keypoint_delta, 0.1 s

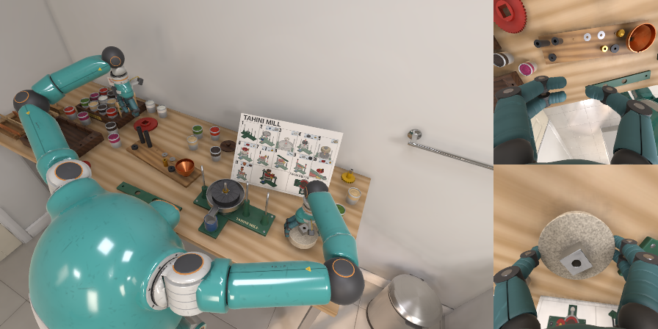R 233 877 523, 1 100 0, -100 1 4, 101, tips 0 -59 146, 12 59 147, -12 60 147. L -450 657 929, 0 100 1, 70 0 -71, 25, tips 0 22 130, 12 -20 131, -12 -20 131. Base. Camera 926, 2 71 70, 100 -3 0

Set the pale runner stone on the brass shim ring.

R487455506486500504515500497t500528500i500478501m500478501 L499501500498499504504500497t500500500i500500500m500500500 B500500500
